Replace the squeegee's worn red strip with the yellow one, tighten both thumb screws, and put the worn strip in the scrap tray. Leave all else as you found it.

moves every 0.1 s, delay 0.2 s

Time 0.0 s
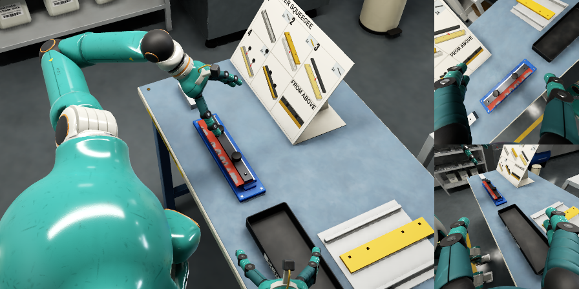C551 R532720358503545589600499497126t500425646i512574647m488574647e509752264 L506717458565576497470522407126t500575645i512426647m488426647e402701482

hold
L500503503496495502500
L500508507491488506500
L499514511485478511500
L498520516480469516500
L499522519479463518500
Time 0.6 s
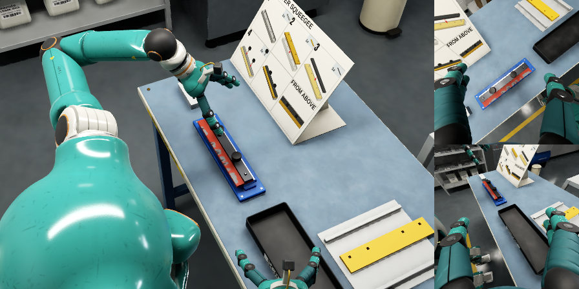C551 R532719358503545589600498497126t500425646i512574647m488574647e509752264 L505720461559581497487507401126t500575645i512426647m488426647e404698483

L499522519481460518500e517473508
L498523518483459518500e518471507
L498524519485458518500e522468505
L499523519489457517500e524466504
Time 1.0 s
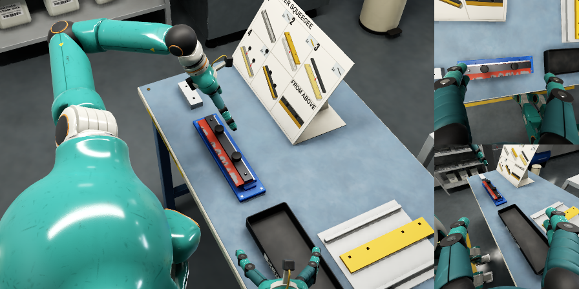C551 R532720358503545589600498497126t500425646i512574647m488574647e509752264 L504730468539592498538482409126t500575645i512426647m488426647e409690486

L498524519492456517500e529466502
L499518518495459515500e529463499
L498518515497465513500e531463496
L499514511499474510500e527471495
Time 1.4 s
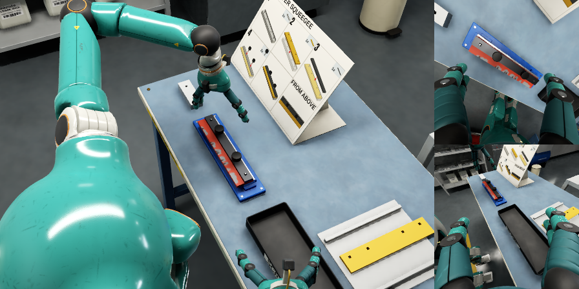C551 R532719358504545589600498497126t500425646i512574647m488574647e509752264 L503740477514599499589487456126t500575645i512426647m488426647e420676488

L500509508500481506500
L499506505501489504500
L500502502
hold
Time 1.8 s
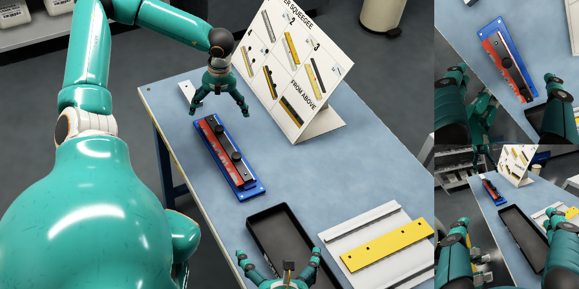C551 R532720358503545589600499497126t500425646i512574647m488574647e509752264 L503746481500600500600500492126t500575645i512426647m488426647e433662485

L500500500500500500500
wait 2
L500502499500511500500t500495500i500505500m500505500
L500504498499523500500t500488500i500512500m500512500
L501507499499536500500t500488500i500512500m500512500
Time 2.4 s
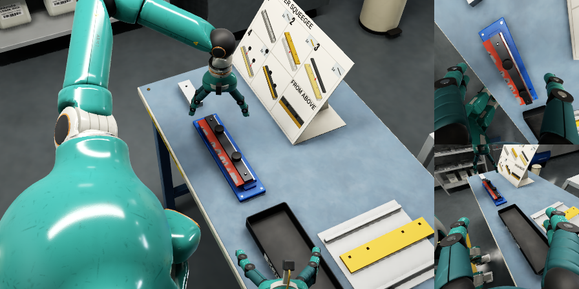C551 R532720358503545589600498497126t500425646i512574647m488574647e509752264 L503746481500600500600500493126t500575645i512426647m488426647e433661485

L501509499500545500500t500490500i500511500m500511500
L501510499500549500500t500493500i500511500m500511500
L501510499499551501500t500495500i500511500m500511500
L500510499499550501500t500495500i500511500m500511500
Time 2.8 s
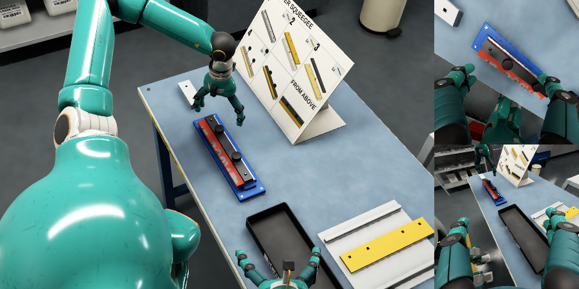C551 R532720358503545589600499497126t500425646i512574647m488574647e509752264 L503749481500600500578500437103t500561646i512441647m488441647e436659484

L500510499499550500500t500494500i500511500m500511500
L500510499499550500500t500492500i500511500m500511500
L501510500499550500500t500491500i500511500m500511500e505501501
L501510500499550500500t500491500i500511500m500511500
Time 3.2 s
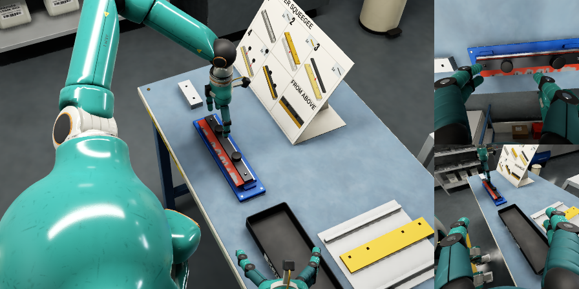C551 R532720358503545589600498497126t500425646i512574647m488574647e509752264 L503754480499600500512500401082t500554646i512455647m488455647e440657483

L500510500500550500500t500491500i500505500m500505500
L500509500500549500500t500492500i500505500m500505500
L499509500499546500500t500492500
L500508500499541500500t500497499i500505499m500505499
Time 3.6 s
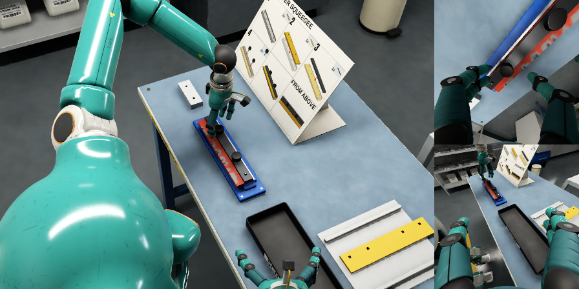C551 R532719358503545589600498497126t500425646i512574647m488574647e509752264 L503758480499600501440500420061t500543646i512465647m488465647e443657483

L500507500500535500500t500483496i500515497m500515497
L500506500500529500500t500497499i500502499m500502499
L500504500499524500500t500499501i500496501m500496501
L500503500499518500500
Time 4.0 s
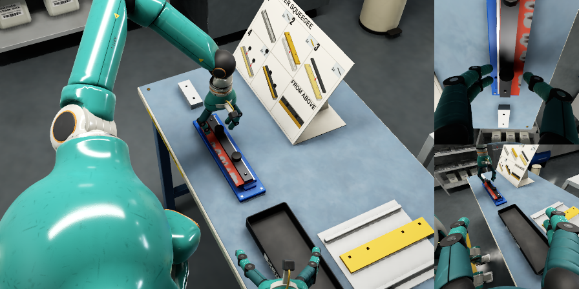C551 R532720358503545589600498497126t500425646i512574647m488574647e509752264 L503761480500600501407500462046t500535645i512471646m488471646e445657483

L500502500500511500500
L500501500500505500500
L500501500500502500500
hold
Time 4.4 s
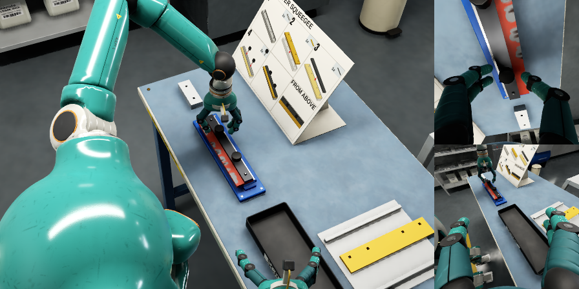C551 R532720358503545589600498497126t500425646i512574647m488574647e509752264 L503763480500600500400500490049t500534646i512468647m488468647e446657483

hold
L498500501t500495500i500505500m500505500
L497500502t500494500
Lt500494500i500505500m500505500
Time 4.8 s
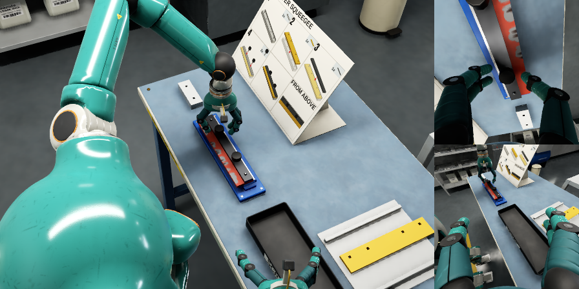C551 R532720358503545589600498497126t500425646i512574647m488574647e509752264 L503763480500600500400500491049t500534646i512468647m488468647e446657483

Lt500494500i500506500m500506500
L500500500500498500500t500494500i500506500m500506500
L500500500500495500500t500494500i500506500m500506500
L500500500500491500500t500494500i500506500m500506500
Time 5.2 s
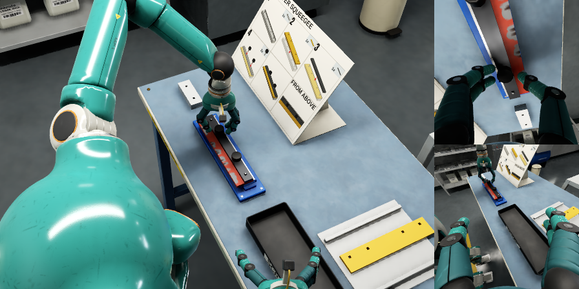C551 R532720358503545589600498497126t500425646i512574647m488574647e509752264 L503763481500600500400500491036t500527646i512474647m488474647e445658483

L500499500500487500500t500494500i500506500m500506500
L500499500500481500500t500494500i500501500m500506500
L500500500501474500500t500499500m500506500
L500500500501462500500t500497499i500503499m500502499e499500500
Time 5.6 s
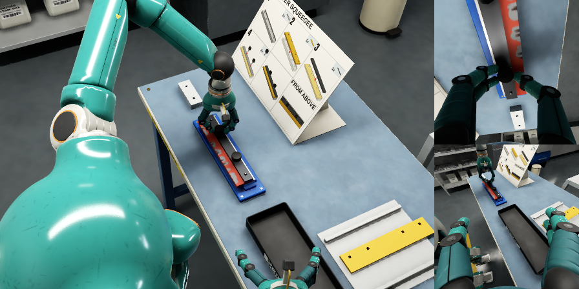C551 R532720358503545589600499497126t500425646i512574647m488574647e509752264 L503763481500600500403500474021t500519646i512480647m488482647e445657483

L500500499500451499500t500489495i500511497m500507497
L500500499500446499500t500480491i500516494m500512495
L501500499501444500500t500477489i500519493m500514494
L501500500501444500500t500477489i500519493m500514494
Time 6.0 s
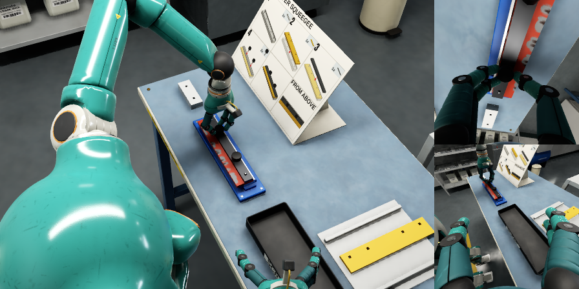C551 R532720358503545589600499497126t500425646i512574647m488574647e510752264 L502763480500600500437500422018t500518646i512481647m488485646e445657483

L501499501501445499500t500476488i500520492m500514494e502497500
L501499501501445499500
L501499502501445500500
L501499502501445500500
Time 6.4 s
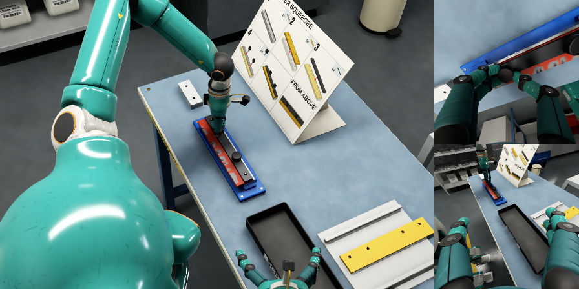C551 R532719358503545589600498497126t500425646i512574647m488574647e509752264 L503763480500600500516500401016t500517645i512481647m488486646e447655482

L501499502501444500500e503496498
L500499503501444500500
L500499503501445500500
L499499504501445500500
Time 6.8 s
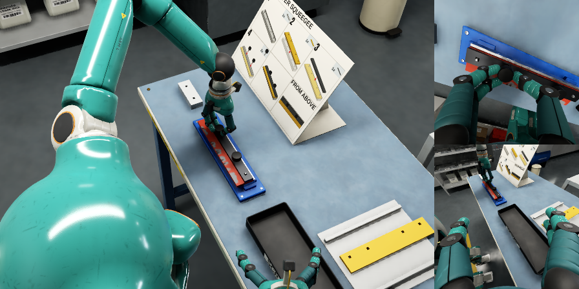C551 R532720358503545589600499497126t500425646i512574647m488574647e509752264 L503763480500600500585500447016t500517645i512482647m488486646e450653480

L499499504501445500500
L498499504501445500500
L497499504501444500500
L497499504501444500500e510490491
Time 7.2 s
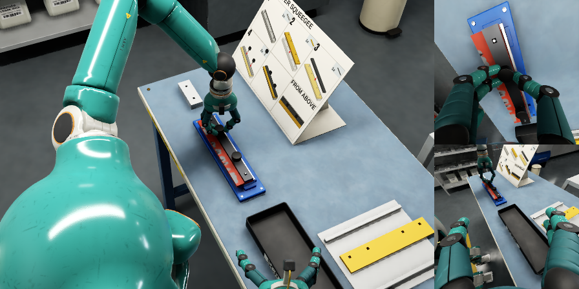C551 R532720358503545589600499497126t500425646i512574647m488574647e509752264 L504763480500600500599500517016t500517645i512482647m488486646e453650478

L497499504501445501500e504495496
L496499503501445501500e501499499
L496499503501444500500e499500500
L497499502501445500500e497500501
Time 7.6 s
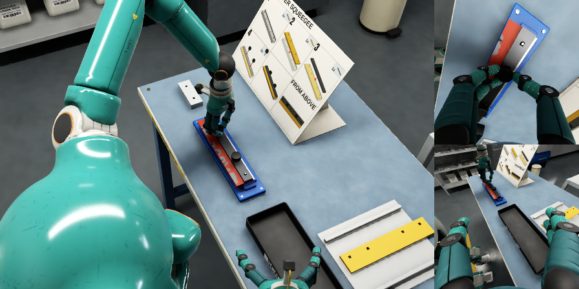C551 R532719358503545589600498497126t500425646i512574647m488574647e509752264 L504763480501600500553500585016t500517645i512481647m488485646e457647475

L497499502500445500500e501499499
L497499501500445500500e501498498
L498499501501444500500e501499499
L498499500501444501500
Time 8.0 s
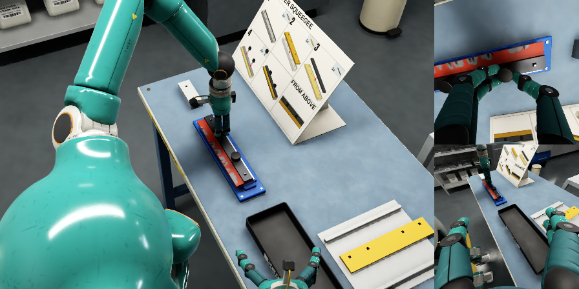C551 R532719358503545589600498497126t500425646i512574647m488574647e509752264 L503763481501600500461500592016t500516645i512481647m488485646e457646475

L498499500500448500500
L498499500500468500500
hold
hold
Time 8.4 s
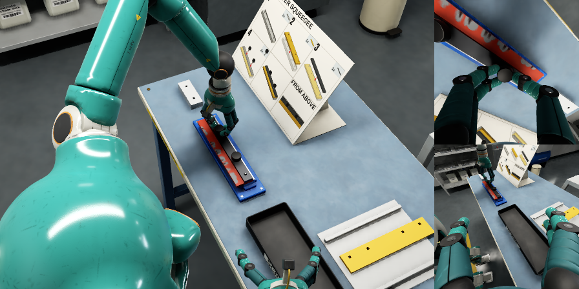C551 R532720358503545589600498497126t500425646i512574647m488574647e509752264 L503763481500600500408500539016t500516645i512481647m488485646e460644472

Lt500483493i500516494m500511496
L499499499500502501500t500494498i500506498m500504499
L499499499500505501500t500501500i500499500m500499500
L499499499500510500500t500502500i500498500m500498500e495503504
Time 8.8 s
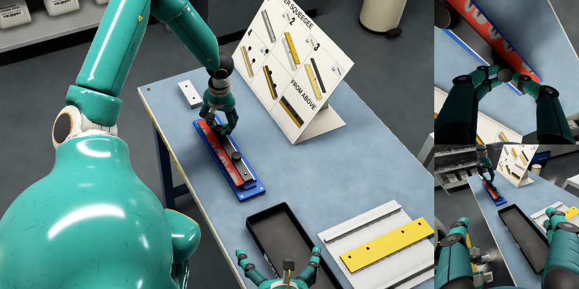C551 R532720358503545589600499497126t500425646i512574647m488574647e509752264 L503763481500600500406500535016t500516645i512480647m488485646e460644472

L499499499500528500500t500503500i500497500m500497500
L500500499500547501500t500503500i500497500m500497500
L500501499500555501500
L500500499499556501500i500500499
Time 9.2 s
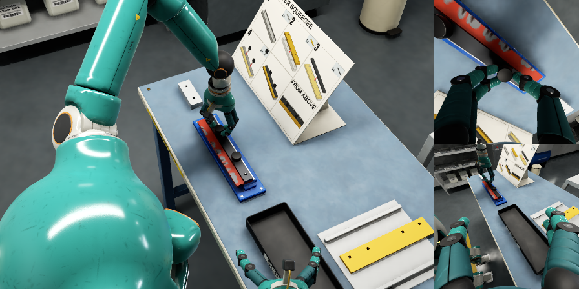C551 R532719358503545589600498497126t500425646i512574647m488574647e509752264 L503763481500600500416500554022t500519645i512477647m488482646e458645473

L500500499499556500500m500499499
L501500500499557500500i500501500
L501500500500556500500m500500499
L501500500500556500500m500499500
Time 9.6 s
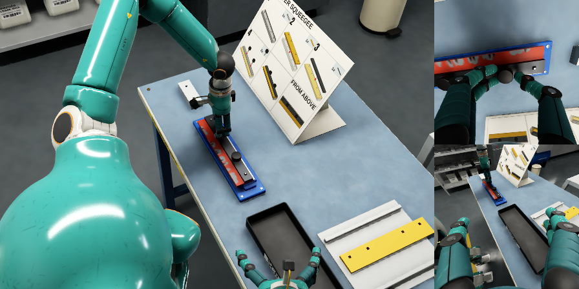C551 R532720358503545589600499497126t500425646i512574647m488574647e509752264 L503763481500600500497500600026t500521645i512477646m488480646e451651479

L500500499499556501500
L500500499499555501500t500501500
L501500499500556500500i500501500m500499501
L500500499500556500500
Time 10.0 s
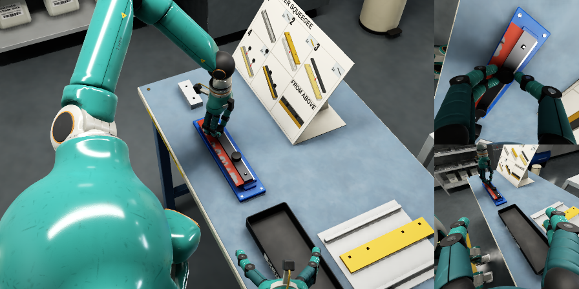C551 R532720358503545589600499497126t500425646i512574647m488574647e509752264 L503763481500600500573500568026t500522645i512477647m488479646e449654481

L500500499499556500500t500501500e493506505
L500500499499556500500
L499501500499556500500
L499500500499557500500
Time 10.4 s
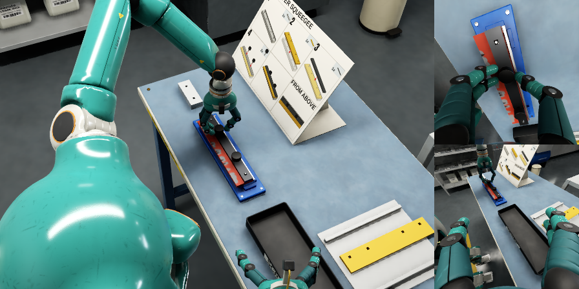C551 R532720358503545589600498497126t500425646i512574647m488574647e509752264 L503763480500600500600500500027t500522645i512477647m488478646e447655482

L499500500500556501500
L500500500500556501500
L500500500499556500500
L500500500499556500500m500499500
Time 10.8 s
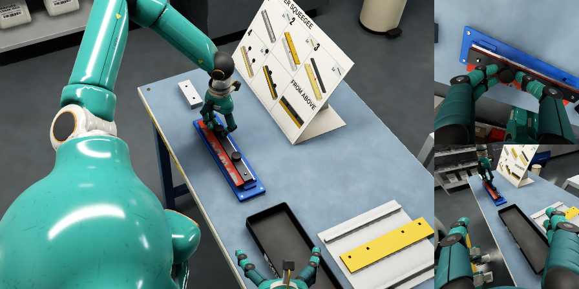C551 R532719358503545589600498497126t500425646i512574647m488574647e509752264 L503763480500600500565500424028t500523646i512478647m488478647e446657483

L499500500499556500500
L499500500500557500500
L500500501500556500500e497503501
L500500501499556501500
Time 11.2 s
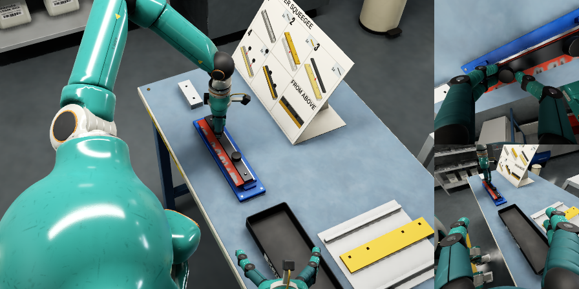C551 R532720358503545589600498497126t500425646i512574647m488574647e509752264 L503763480500600500475500403028t500523646i512478647m488478647e444658483

L500500501499556501500
L500499500499552500500
L500500500500532500500
L500500500500511500500
